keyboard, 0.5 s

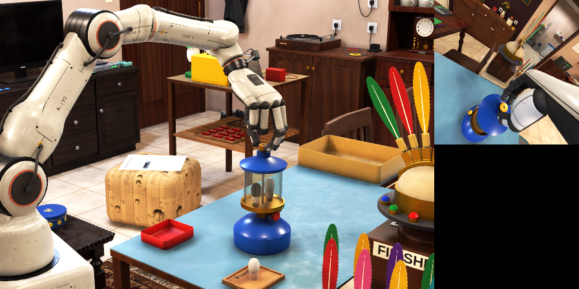R 121 478 1602, 1 100 0, 69 0 -73, 31, tips 22 40 176, 34 92 178, 9 93 178, -14 57 94, -30 56 85. Camera 1549, 0 29 96, 100 0 0

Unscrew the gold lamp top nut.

> a1 e14
